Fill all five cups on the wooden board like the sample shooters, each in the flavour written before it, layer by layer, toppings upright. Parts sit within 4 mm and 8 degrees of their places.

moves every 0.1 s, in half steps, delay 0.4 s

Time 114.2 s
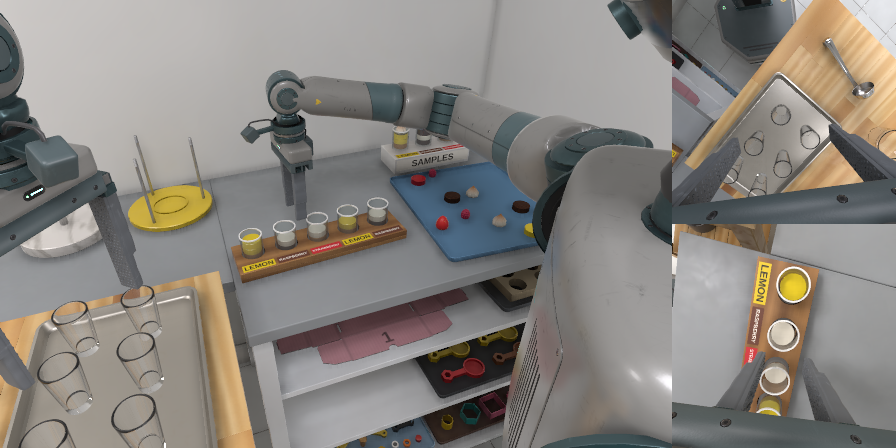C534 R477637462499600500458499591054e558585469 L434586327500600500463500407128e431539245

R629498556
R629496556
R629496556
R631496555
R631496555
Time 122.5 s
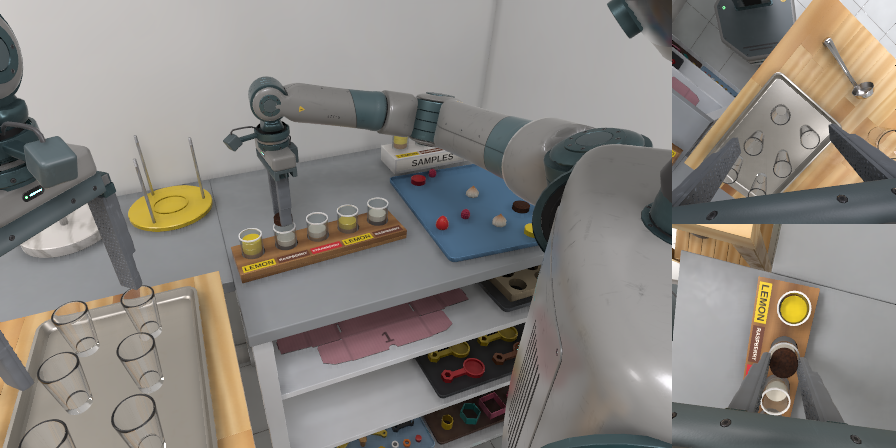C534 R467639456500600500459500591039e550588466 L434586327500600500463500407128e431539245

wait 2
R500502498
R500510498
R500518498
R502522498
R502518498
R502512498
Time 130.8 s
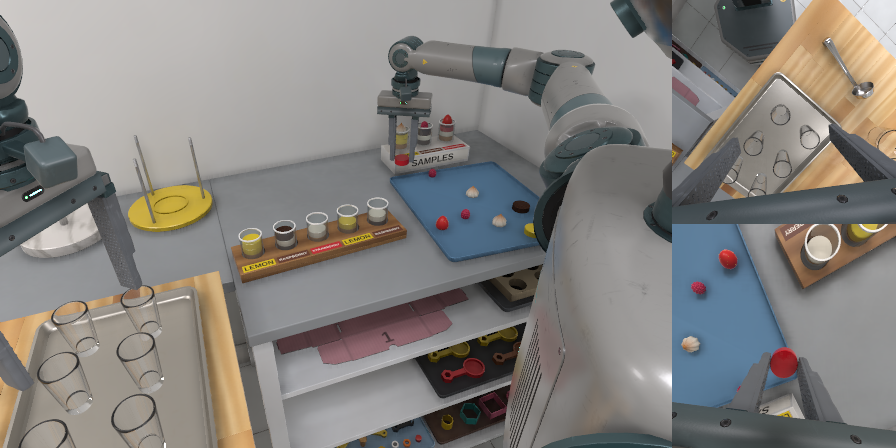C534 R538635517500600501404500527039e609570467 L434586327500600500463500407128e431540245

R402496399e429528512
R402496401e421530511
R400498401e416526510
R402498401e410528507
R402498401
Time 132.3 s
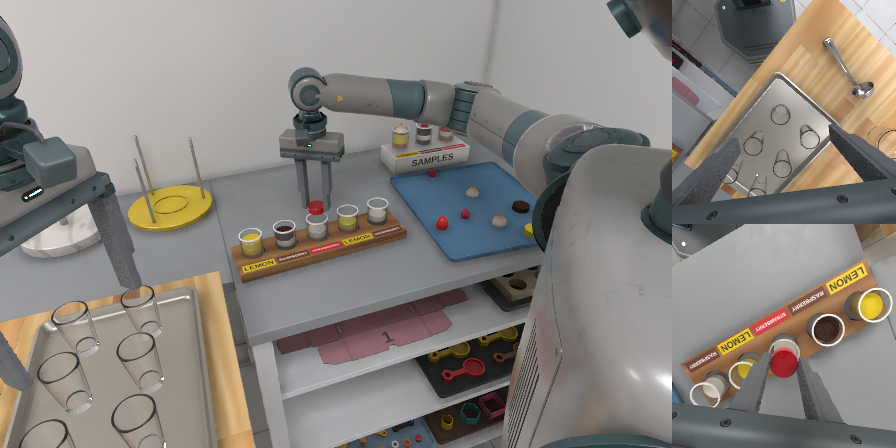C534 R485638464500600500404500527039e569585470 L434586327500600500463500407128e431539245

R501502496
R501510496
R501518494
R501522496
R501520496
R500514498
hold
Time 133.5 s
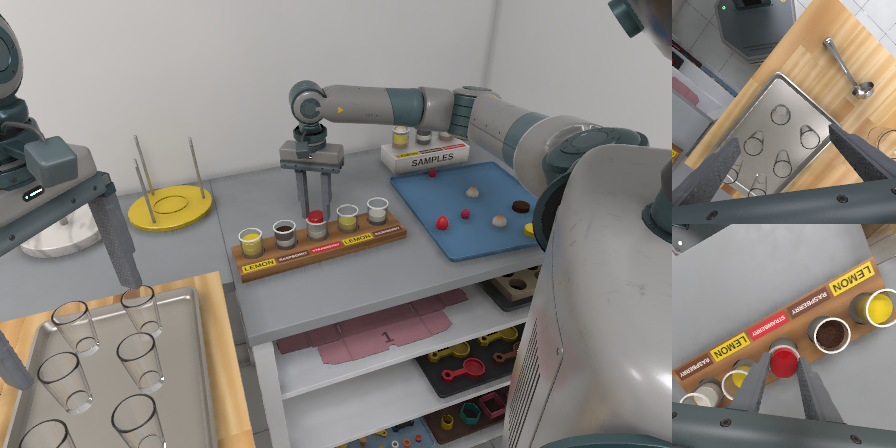C534 R485643464500600500404500527043e569587470 L434586327500600500463500407128e431539245

hold
R504484497
R514470498
R546462498
R585466498
R619478498
R638486499
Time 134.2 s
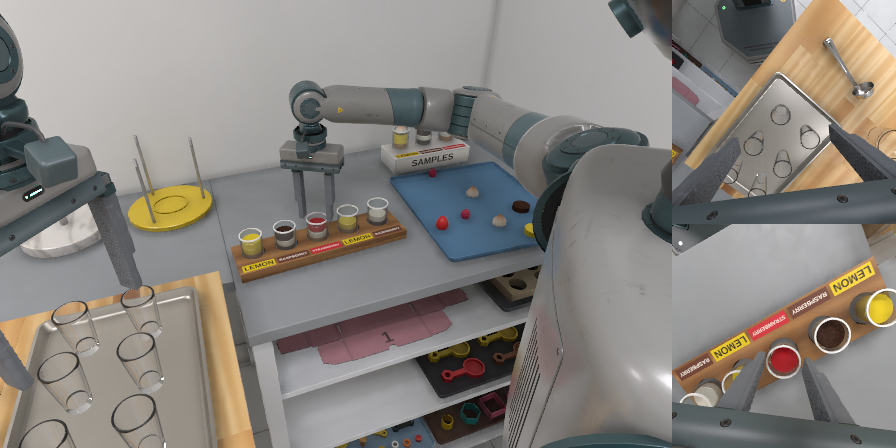C534 R485643464500600499404500527054e569587470 L434586327500600500463500407128e431539245

R644492498
R644496498
R644498498
R644498498500500500500
R644498498
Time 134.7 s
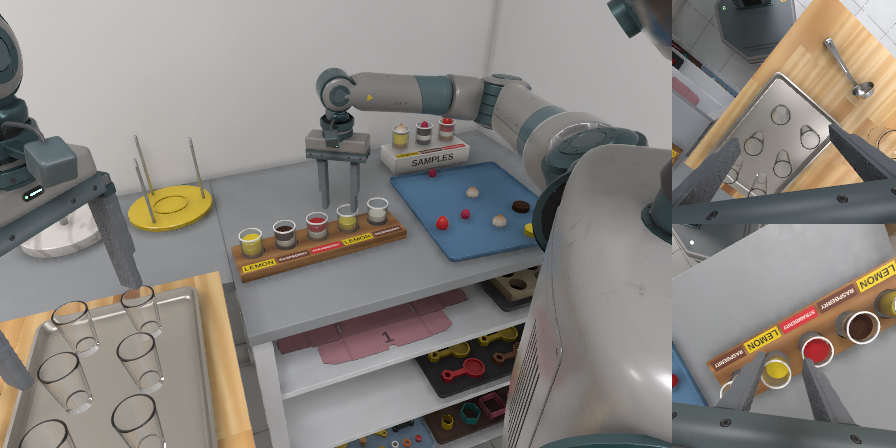C534 R502638464500600500404500527054e586581471 L434586327500600500463500407128e431539245

R644498498e632418439
R644498498e625426433
R644496498e617428424
R644496498e610430417
R646498498e603434410
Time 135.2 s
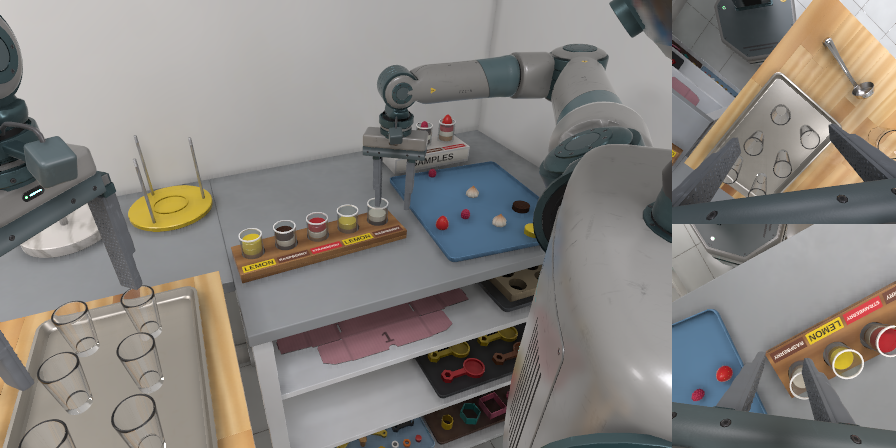C534 R531638465499600500404499527054e617566464 L434586327500600500463500407128e431539245

R644498500
R644498500
R644498498
R644498498e576464398
R644502498e570474399
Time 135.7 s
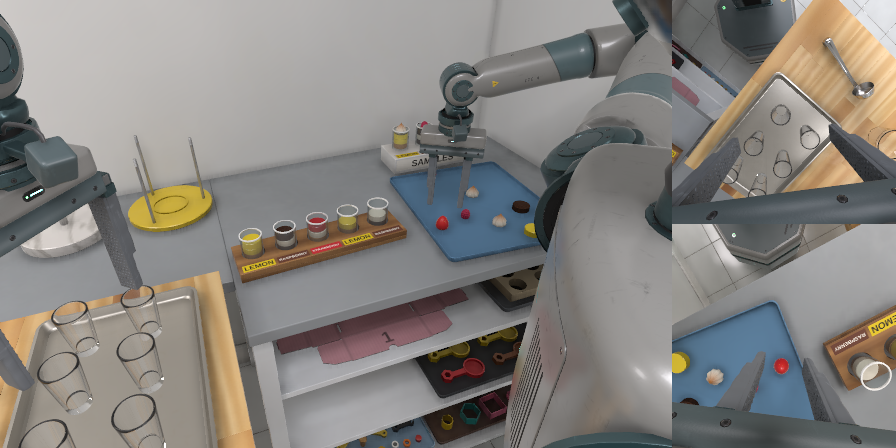C534 R561638465499600500404499527054e643550448 L434586327500600500463500407128e431540245

R642512499e561486407
R634534500e550496423
R616556501e537510445
R581576501e522522476
R546580498e507528503
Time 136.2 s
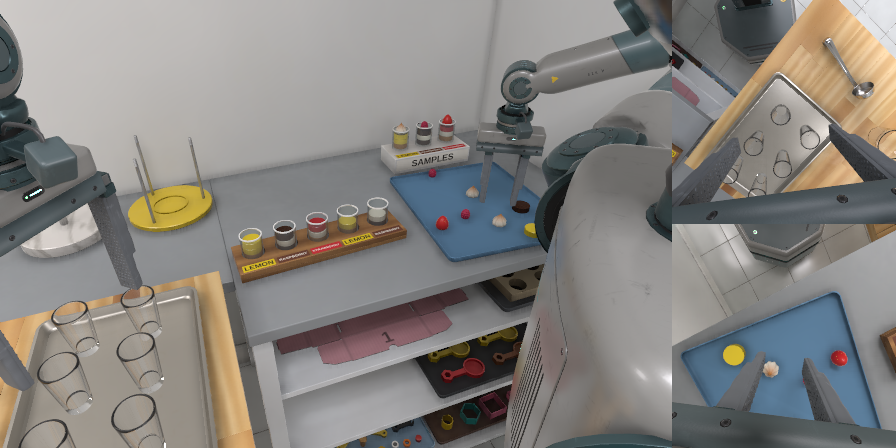C534 R591638466499600500404499527054e661540426 L434586327500600500463500407128e431540245

R520568499e499526516
R508548497
hold
R502508498
hold
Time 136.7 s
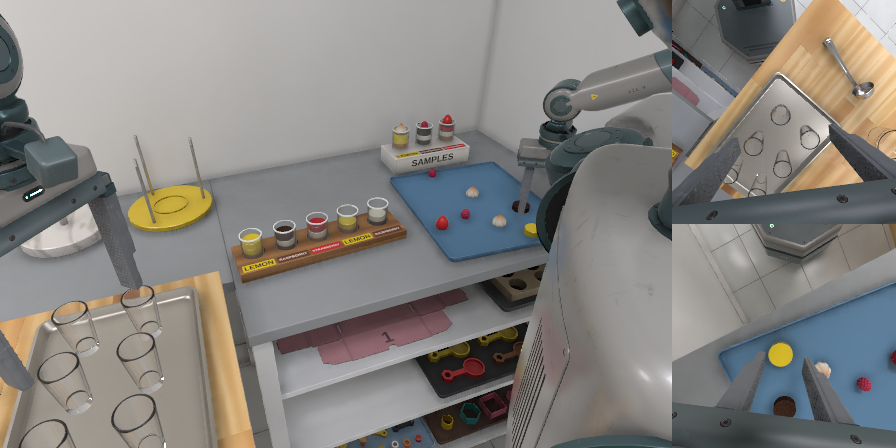C534 R612650466499600500404499527054e669542415 L434586327500600500463500407128e431540245

hold
R502498498
hold
R502502498
R500508500
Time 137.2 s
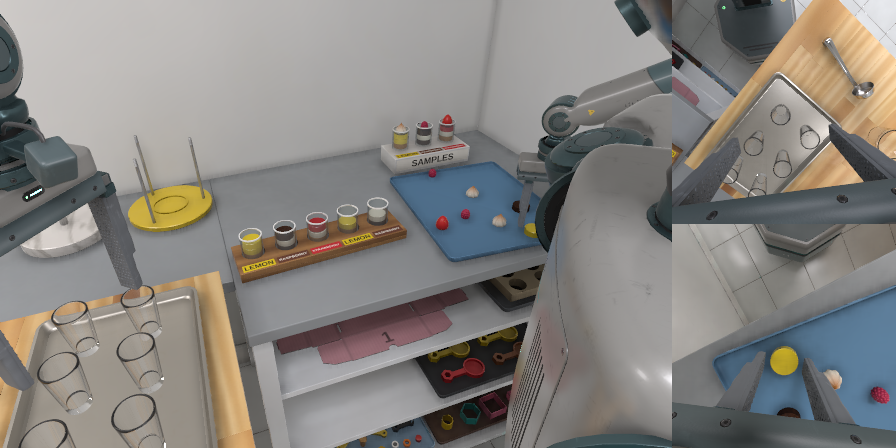C534 R613656466500600500404500527054e668545418 L434586327500600500463500407128e431540245

R500512502
R500514502
R500510500
R500506498
hold
hold
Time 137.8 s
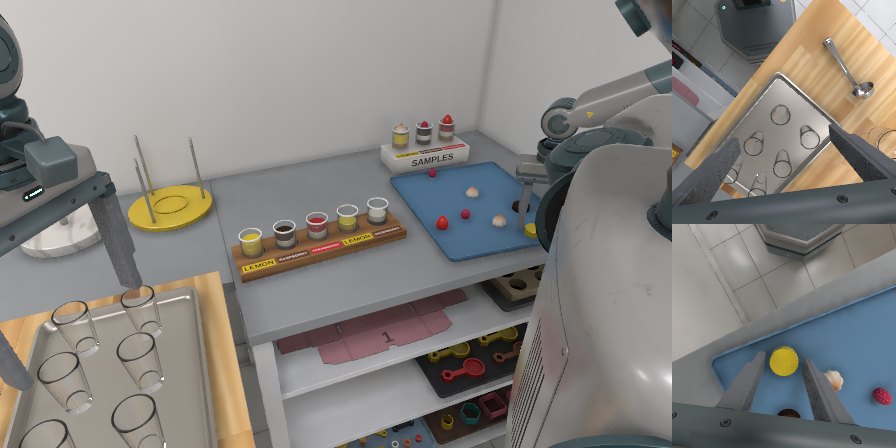C534 R613658466500600500404500527054e668545418 L434586327500600500463500407128e431540245

R502498498500500500485
hold
hold
hold
hold
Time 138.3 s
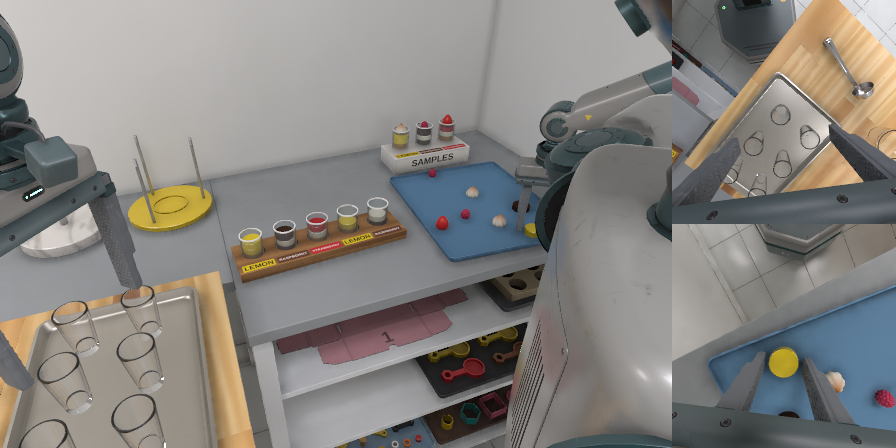C534 R613659467500600500404500527053e667546419 L434586327500600500463500407128e431540245

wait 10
R502484498
R500464498
R498430498
R489404498e504464475
R463394498e496464488
R431400499e482472515
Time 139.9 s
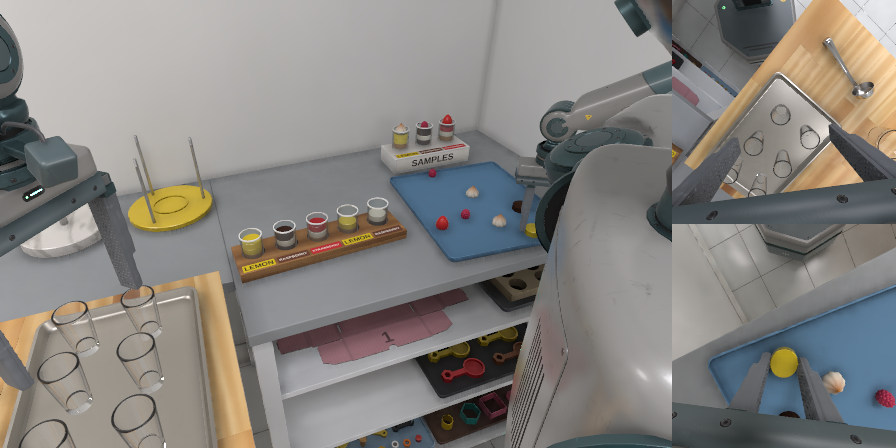C534 R613659467500600500404500527039e667546419 L434586327500600500463500407128e431540245

R399426503e464484551
R377452504e448498578
R365476504e437514596
R361488505e430526603
R361494503
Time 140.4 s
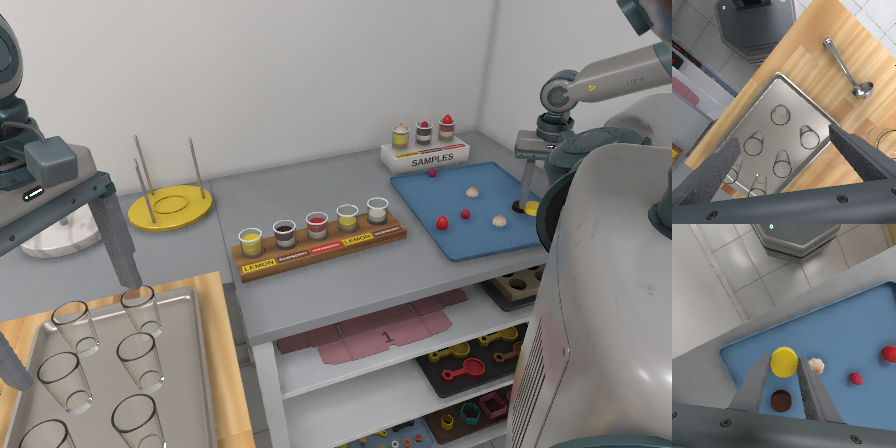C534 R608641467500600500404500527039e667539416 L434586327500600500463500407128e431540245

R361496503
R361498503
R361498505
R361500505
R361498505
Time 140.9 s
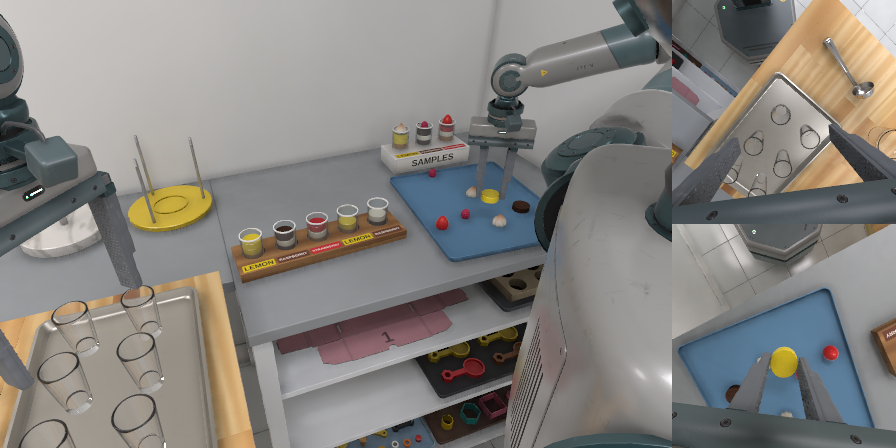C534 R581635468500600500404500527039e655541434 L434586327500600500463500407128e431539245

R361498503
R361498503
R361498503
R363498503
R363496505
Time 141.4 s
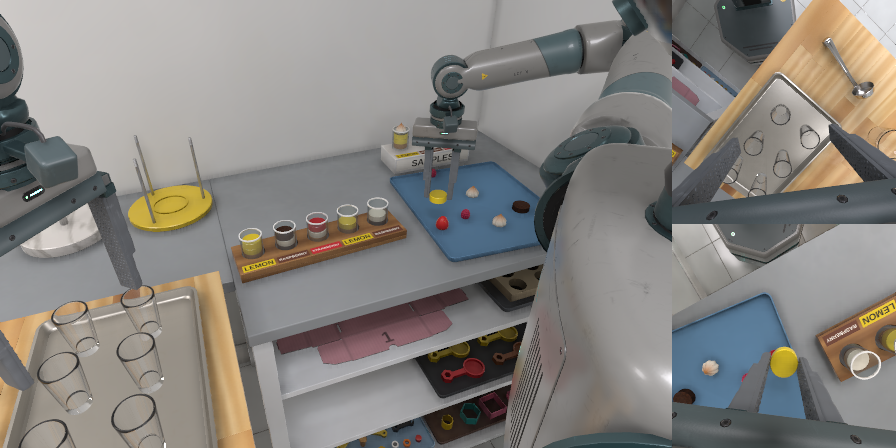C534 R552635469500600500404500527039e634552454 L434586327500600500463500407128e431539245

R367498504
R381502504e374562525
R401510502e395546516
R433514501e428528508
R461518498e458520503
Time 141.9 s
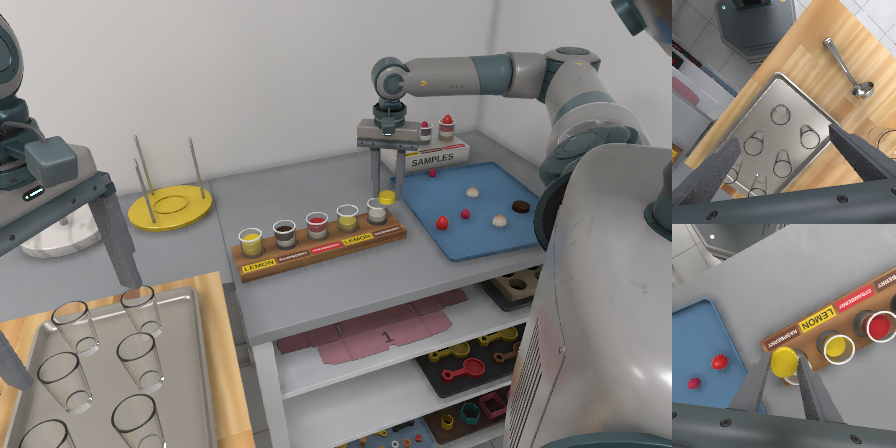C534 R523635471500600499404500527039e608571467 L434586327500600500463500407128e431539245

Re478516500
hold
hold
hold
hold
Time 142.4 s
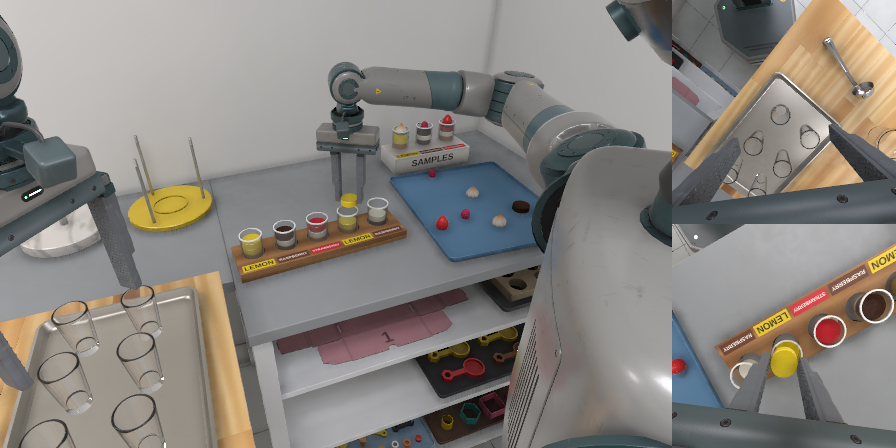C534 R504638471500600500404500527039e588581471 L434586327500600500463500407128e431539245

R500504498
R502512498
R502520498
R502522498
R502518498
R500512498
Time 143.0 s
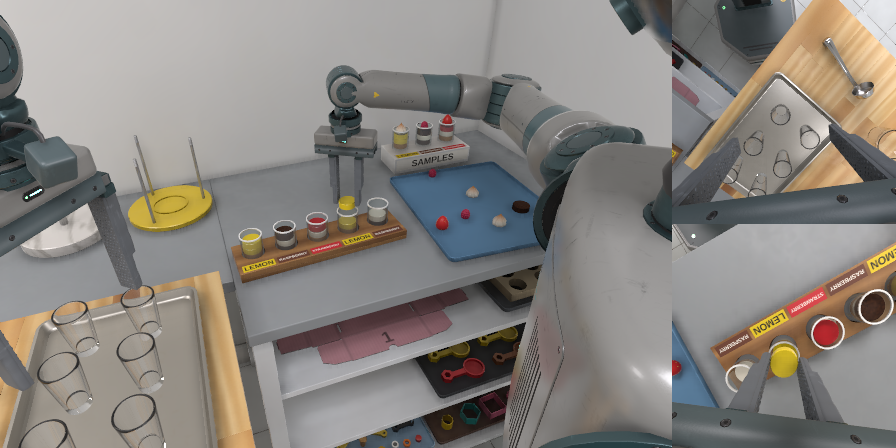C534 R503639471500600500404500527039e588582471 L434586327500600500463500407128e431539245

hold
R502500498502500500515
R502498498
hold
R502498498500500500500
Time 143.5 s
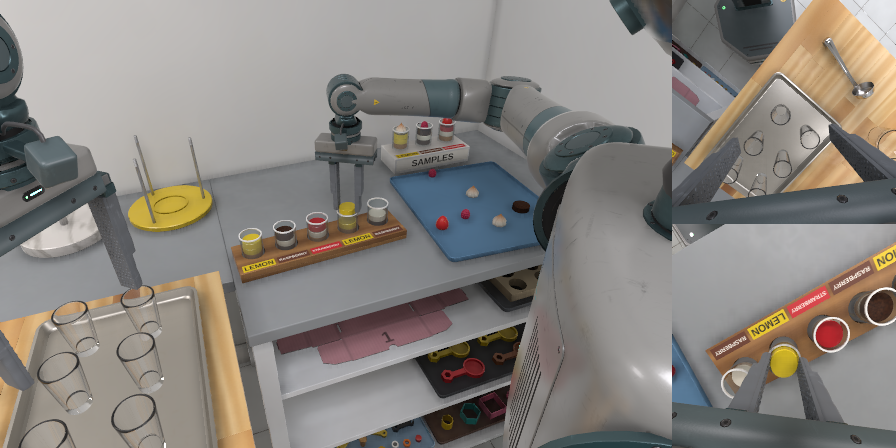C534 R503643471500600500404500527039e588583470 L434586327500600500463500407128e431539245

hold
hold
R504484497
R510470500
R543462505
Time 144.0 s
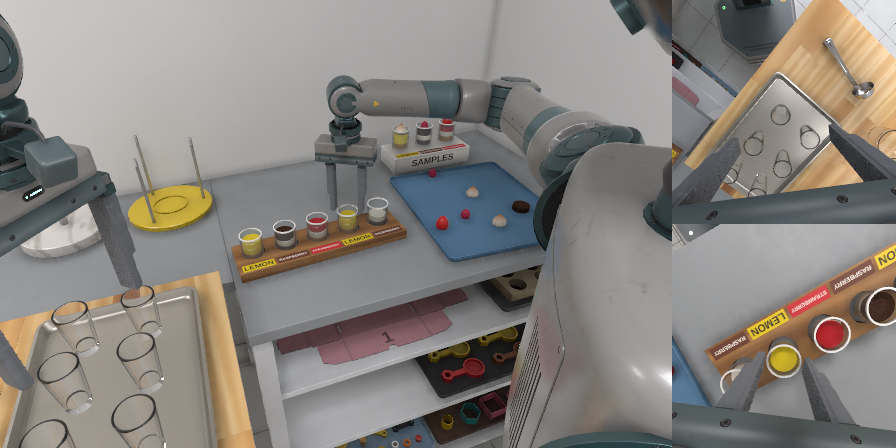C534 R503644471500600500404500527054e588583470 L434586327500600500463500407128e431539245

R581464513
R617474519
R632484523
R637492522
R639496521e621422460
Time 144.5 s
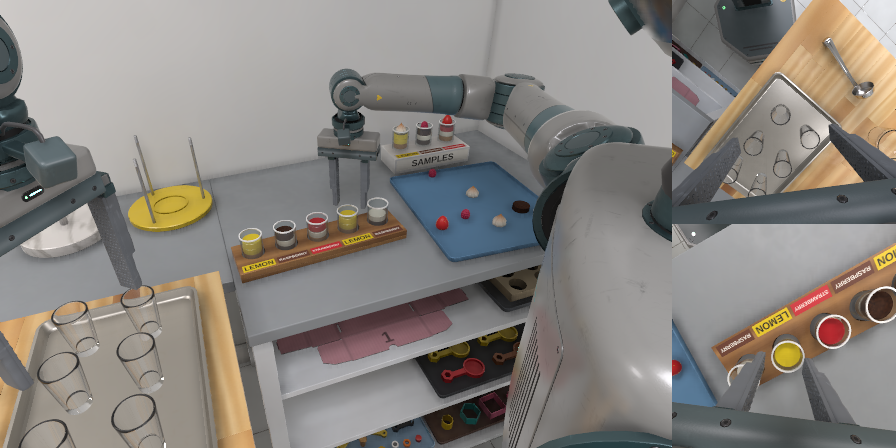C534 R506640472500600500404500527054e590581470 L434586327500600500463500407128e431539245

R640496523e615420450
R640496523e610422443
R640496523e601422438
R640498523e591430436
R640498523e586436433
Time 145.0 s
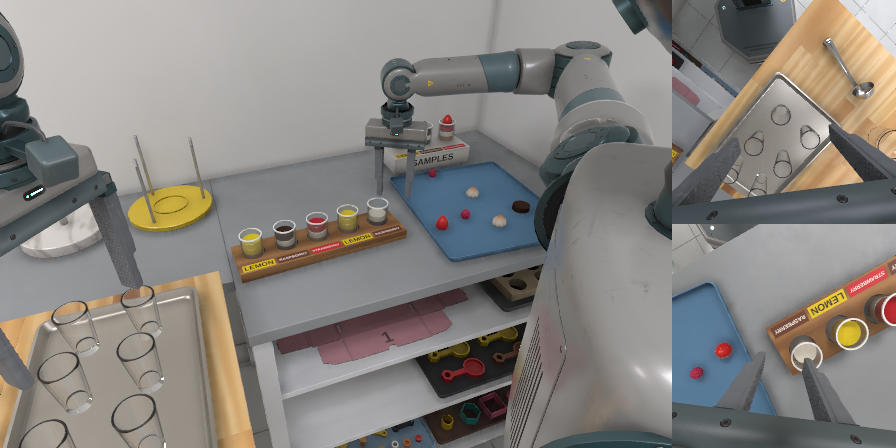C534 R533638477500600501404500527054e615566465 L434586327500600500463500407128e431539245

R640498523e580446432
R640496523
R640496523
R640498523
R640498523
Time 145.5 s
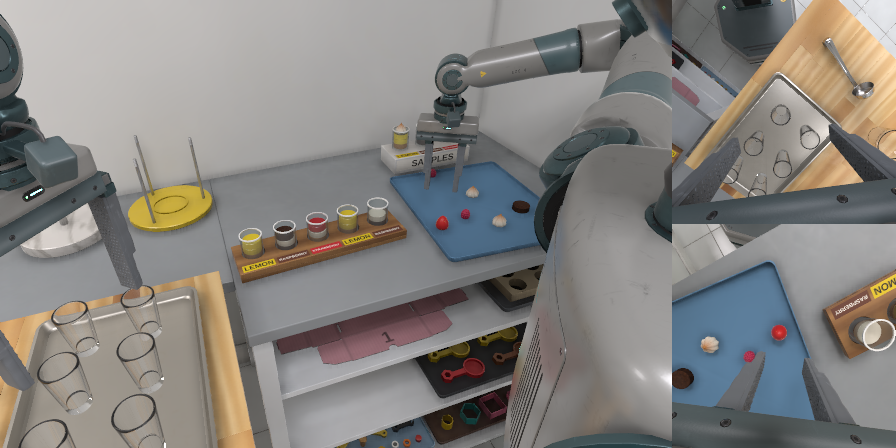C534 R562638483500600500404500527054e637550452 L434586327500600500463500407128e431540245

R638504524e549486443
R636512524500500500500
R627536521
R612556518
R577576511
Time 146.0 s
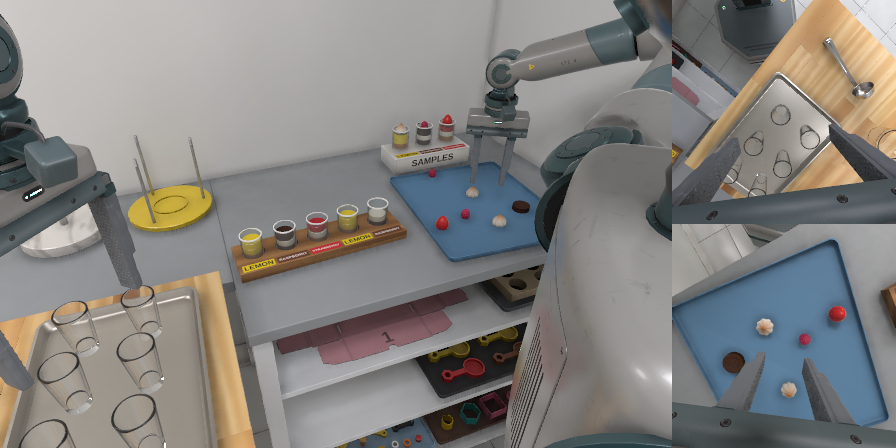C534 R591638488500600500404500527054e651541438 L434586327500600500463500407128e431540245

R543580505
R518566501
R506546499
R504522497
R502508498
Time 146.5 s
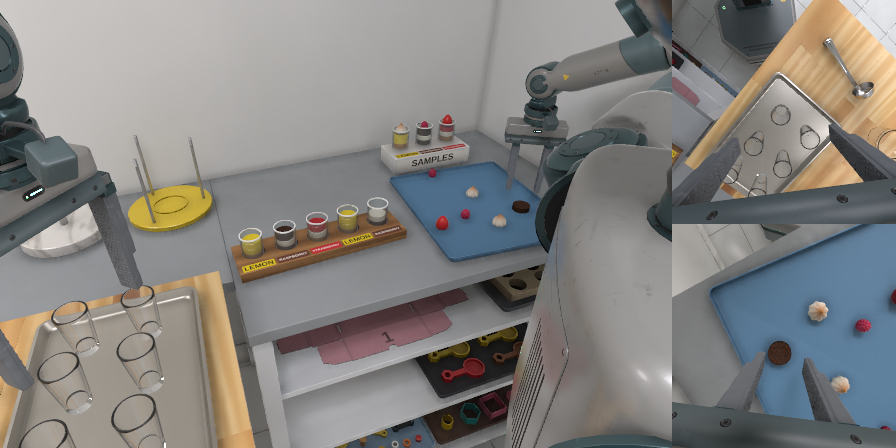C534 R614648493499600500404499527054e659542430 L434586327500600500463500407128e431540245

hold
hold
hold
hold
hold
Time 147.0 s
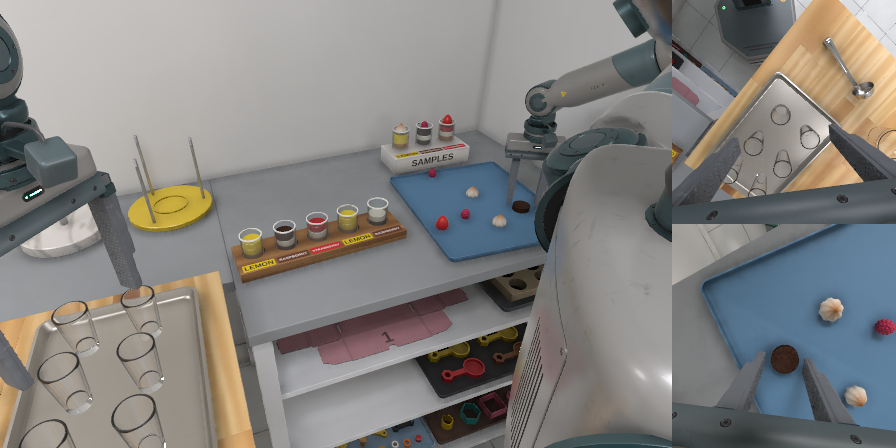C534 R615656493500600500404500527054e657545433 L434586327500600500463500407128e431540245

Re500506502
R500496498
hold
R500498498
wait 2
R499504496
R499512496
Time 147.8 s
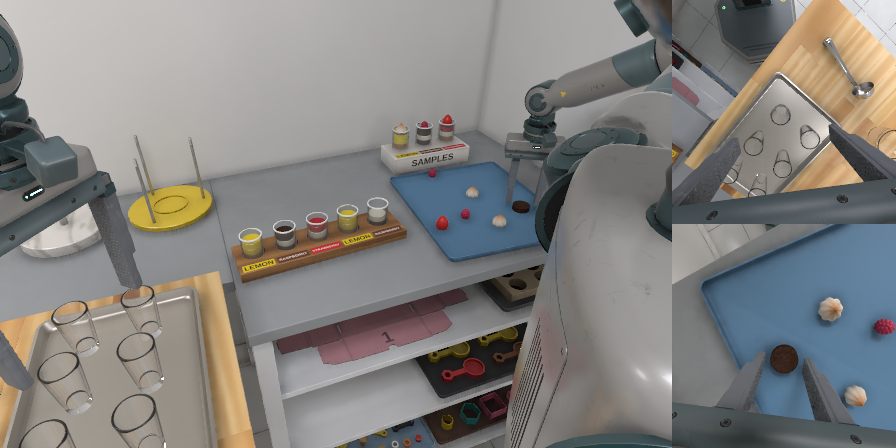C534 R615656493500600500404500527054e658546433 L434586327500600500463500407128e431540245

R499516496
R500514498
R502508498
R502502498500500498500
hold
R502498498500500500485
R502498498500500500500
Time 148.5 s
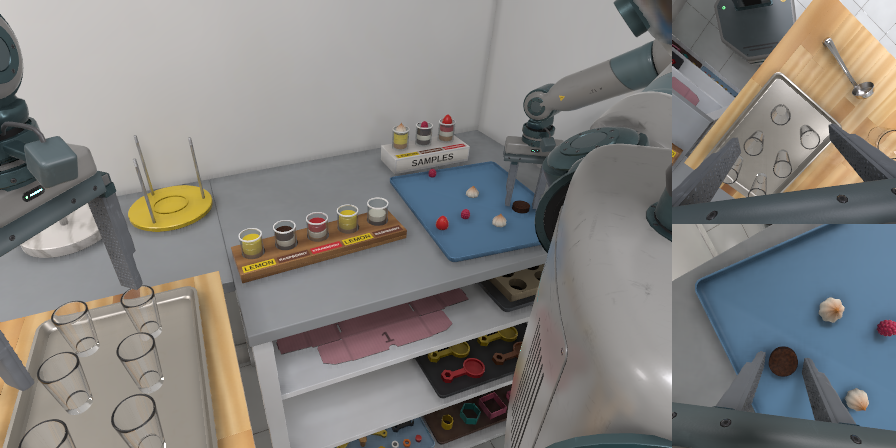C534 R614659493500600500404500527054e657547434 L434586327500600500463500407128e431540245

hold
hold
hold
hold
hold
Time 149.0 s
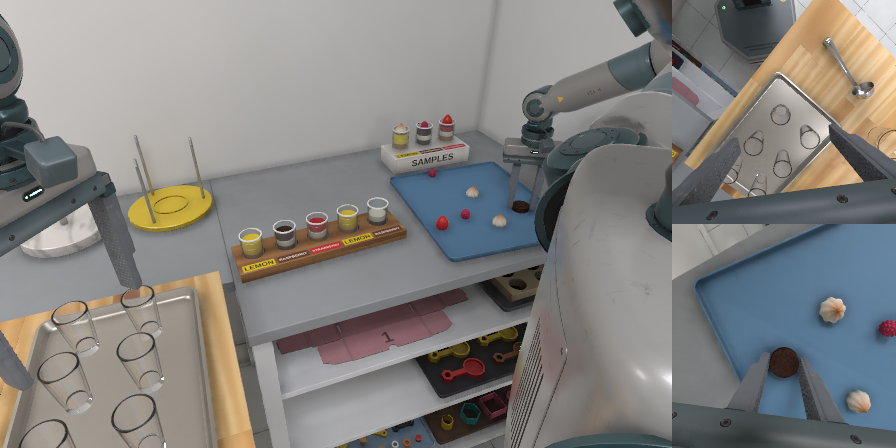C534 R615659493500600500404500527041e657547434 L434586327500600500463500407128e431540245

hold
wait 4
R502482498
R500460498
R495424497
R483398495
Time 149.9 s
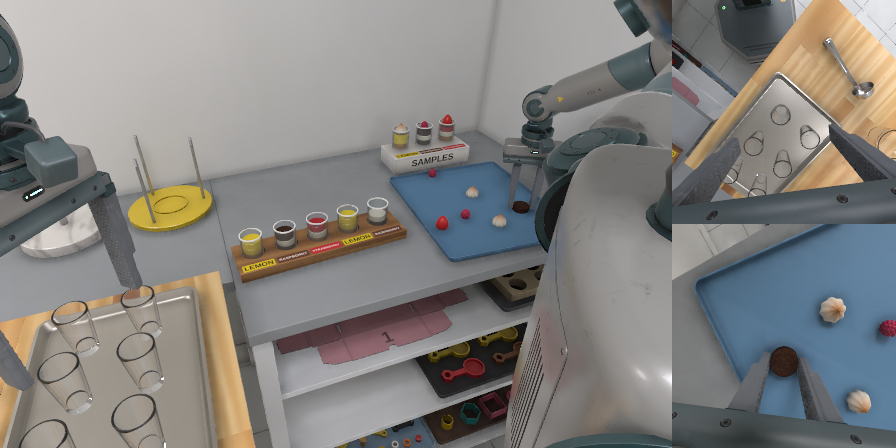C534 R615659493500600500404500527039e657547434 L434586327500600500463500407128e431540245

R454390490
R420400485e485474507
R387430480e470490529
R369458479e459504547
R358480477e447514562
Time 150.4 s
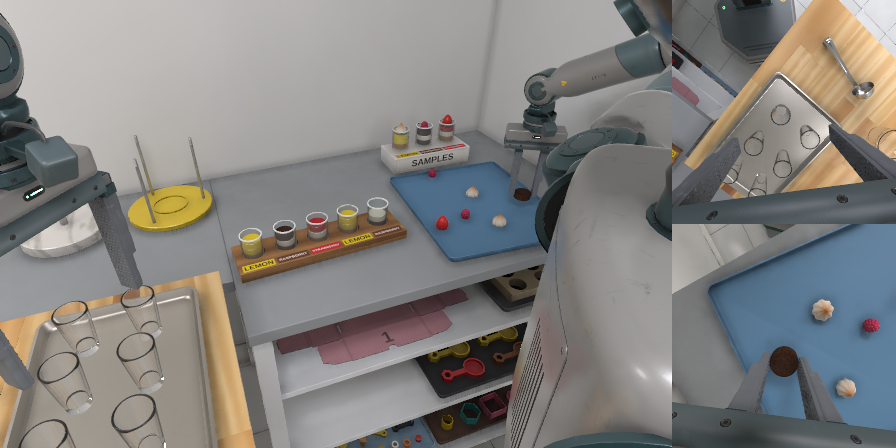C534 R613647493500600500404500527039e658543431 L434586327500600500463500407128e431540245

R354490476e441524569
R354496474e437534571
R354498474
R354498476
R354498476
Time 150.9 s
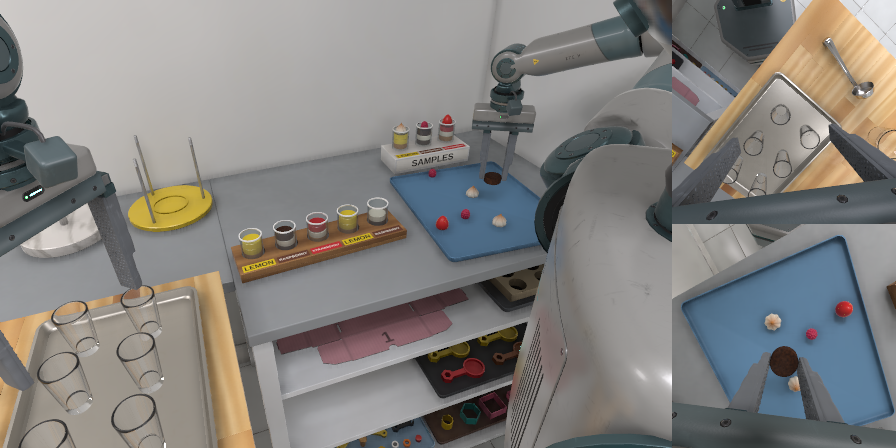C534 R589635489501600500404501527039e652540436 L434586327500600500463500407128e431540245

R354498476
R356498475
R356498475
R358498477
R371504479
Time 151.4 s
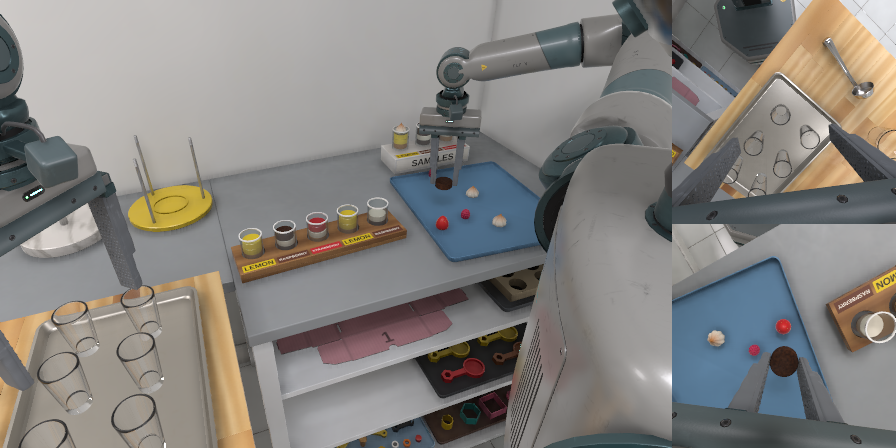C534 R558635484501600500404501527039e637548452 L434586327500600500463500407128e431540245

R391508482502500502500
R427516486
R458518491
R483514493
hold
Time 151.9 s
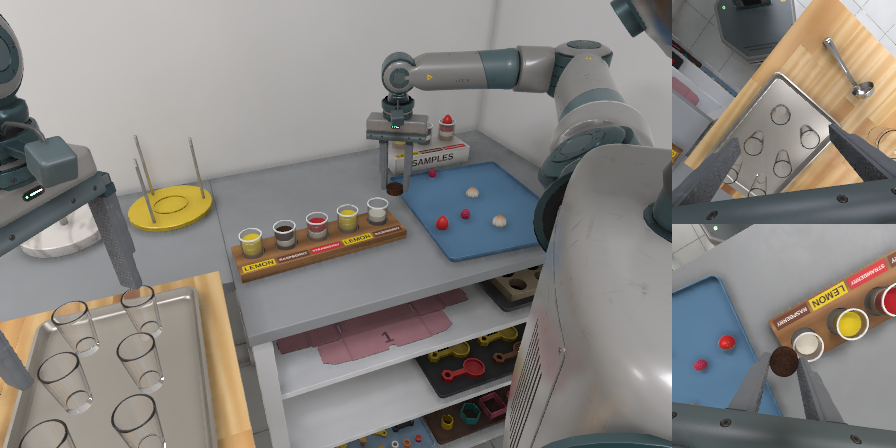C534 R529636480501600499404501527039e615566465 L434586327500600500463500407128e431539245

hold
hold
R500504498
R500510498
R502516498
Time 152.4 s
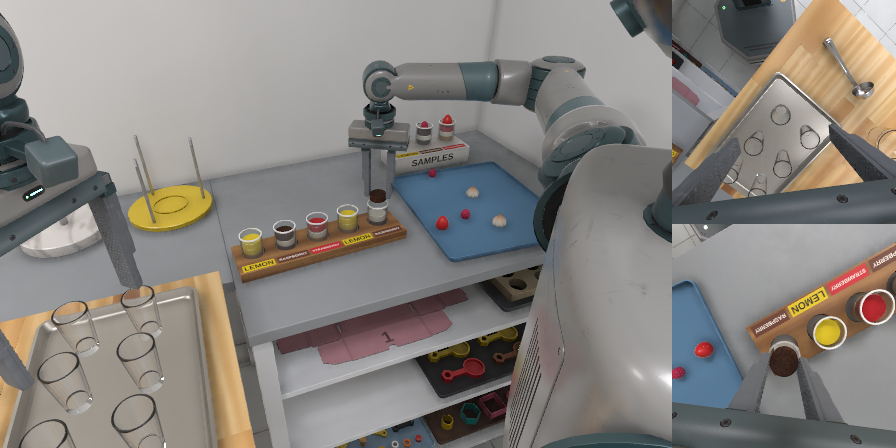C534 R521639479500600500404500527039e606573468 L434586327500600500463500407128e431539245

R502520498
R502518498
R502512498
hold
R502500498500500500515
hold
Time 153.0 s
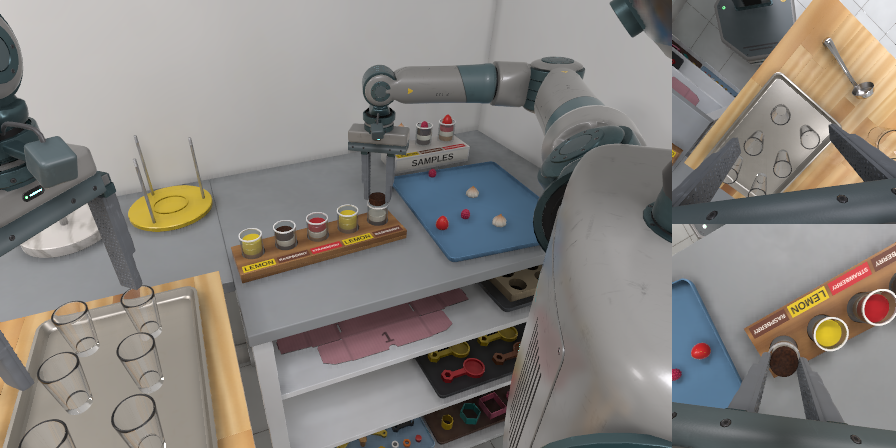C534 R521642479500600500404500527039e606574468 L434586327500600500463500407128e431539245

hold
hold
hold
hold
R504482497
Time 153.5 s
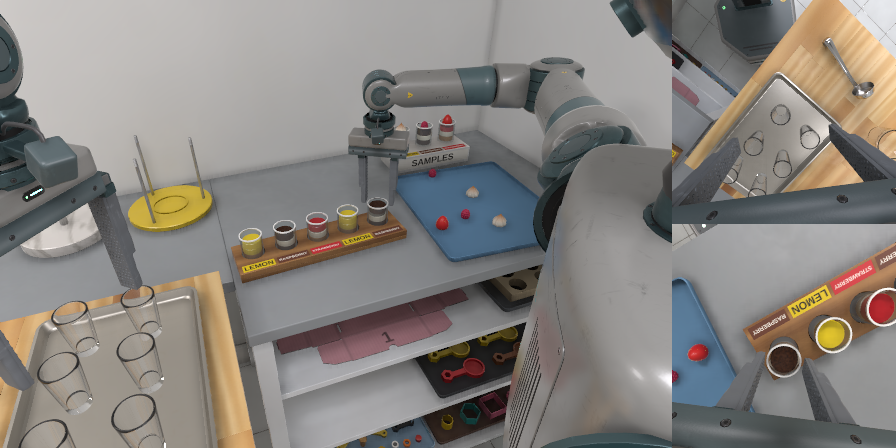C534 R521644479500600500404500527054e606574468 L434586327500600500463500407128e431539245

R512470496500500500491
R546462496498500500500
R586466496496500501500
R623476494494500503500e608412458
R641486493492500503500
R645492492490500504500
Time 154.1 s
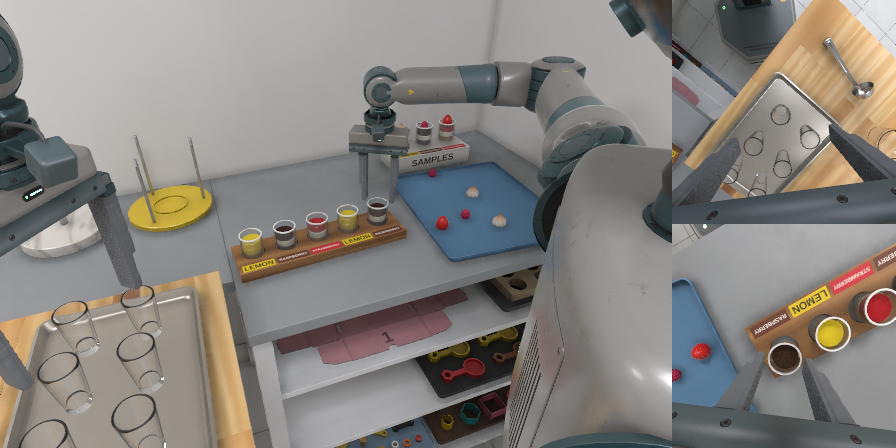C534 R522641479500600500404500527045e606573468 L434586327500600500463500407128e431539245

R647496494488500504500
R645498494486500502500
R645498494486500502500
R645498492486502502500e577450428
R645502492487500504500
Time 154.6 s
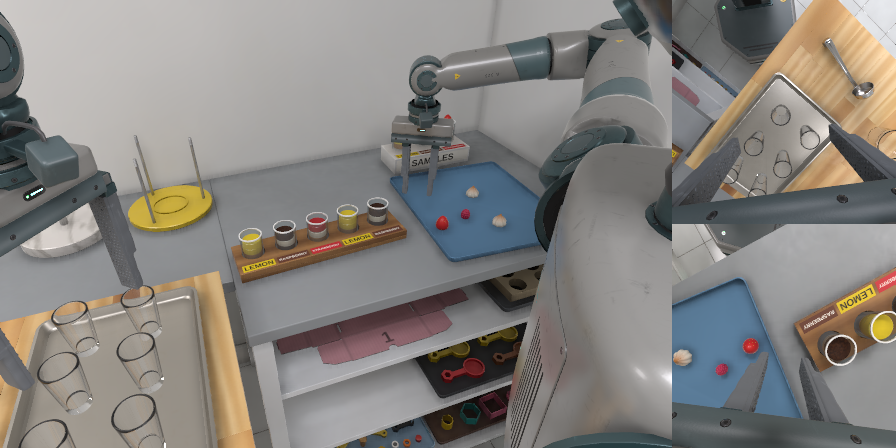C534 R547638478498600496404500527045e627556459 L434586327500600500463500407128e431539245

R643516492488500504500
R635532494488500504500
R609552494490500502500
R577562497490500502500
R542558497
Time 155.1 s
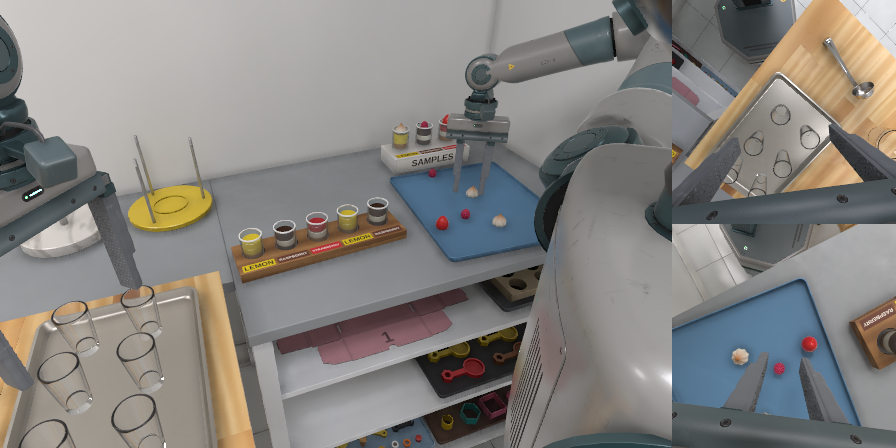C534 R577638477496599486404499527045e645542444 L434586327500600500463500407128e431539245

R520544499494500499500
R508524497
hold
hold
R502498498
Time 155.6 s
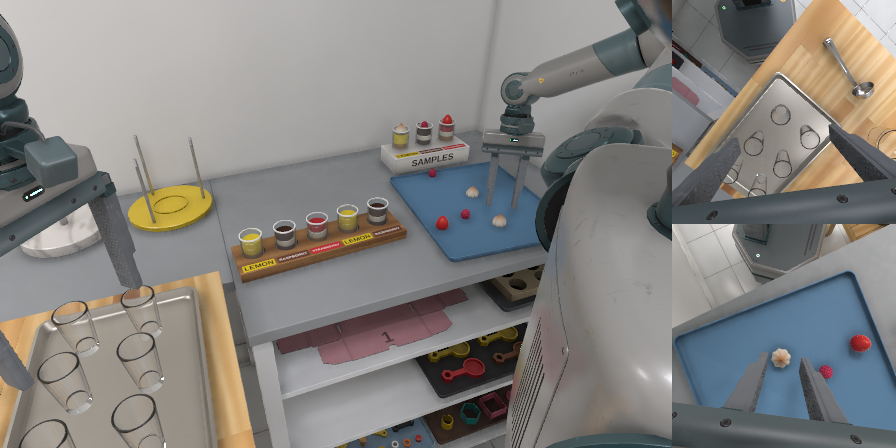C534 R596649477493598479404499527045e652542437 L434586327500600500463500407128e431540245

hold
hold
R500508498
R500518498
R500532498502500502500e497518509
R502538498
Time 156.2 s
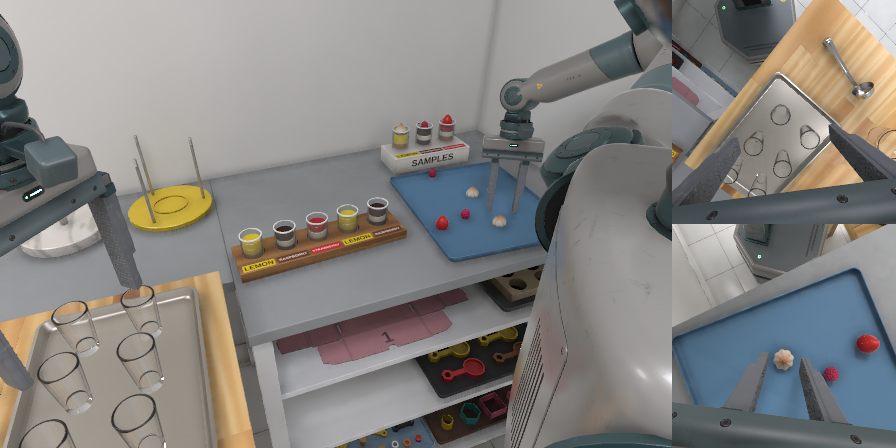C534 R596651477494597478404500527045e651543438 L434586327500600500463500407128e431540245

R502536498
R502524498
R502512498
hold
R502500498
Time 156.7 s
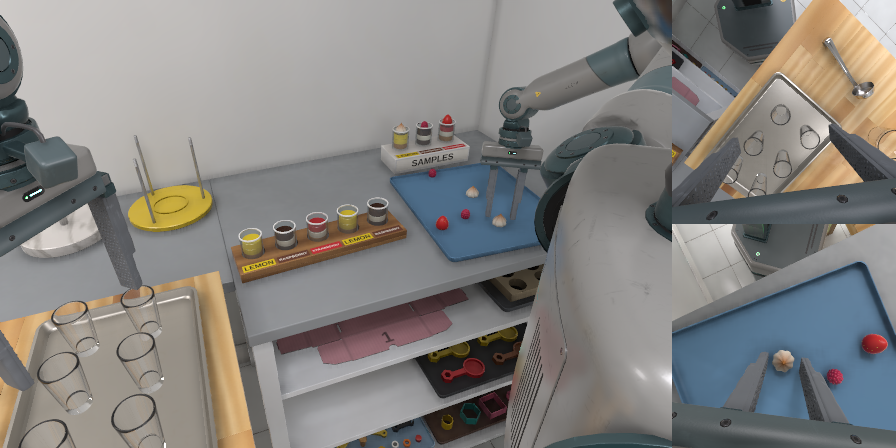C534 R596657477493597478404499527045e651545439 L434586327500600500463500407128e431540245

R502498498500500500487
hold
hold
hold
hold
